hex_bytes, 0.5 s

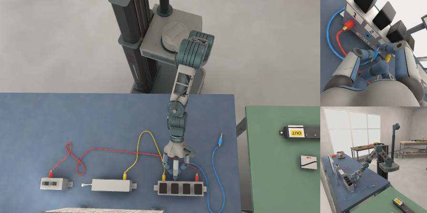R 9 1248 85, -5 63 -78, -100 0 6, 9, tips 0 -11 158, 37 0 158, 0 17 159, 24 0 99. Base. Camera 1292, -5 95 30, 100 5 0

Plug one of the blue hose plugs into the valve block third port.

7CF81980185880E7ACFFF800800800800800800800800800800800800800800800
